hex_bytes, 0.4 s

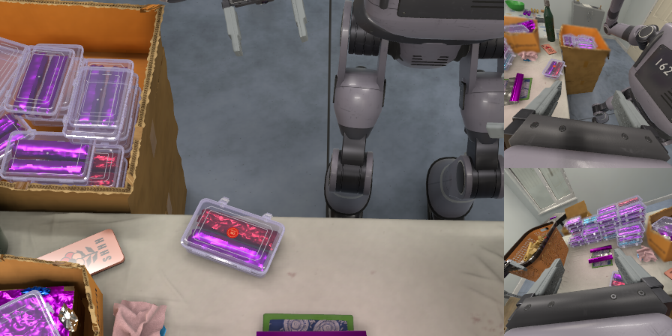R 1 993 884, 16 37 -91, -98 20 -9, 94. L 374 1087 819, -83 43 35, 37 -4 93, 94. Camera 1448, -2 84 54, 100 3 0

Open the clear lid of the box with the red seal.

66980B9E57B66DA5E530E800800800800800800000
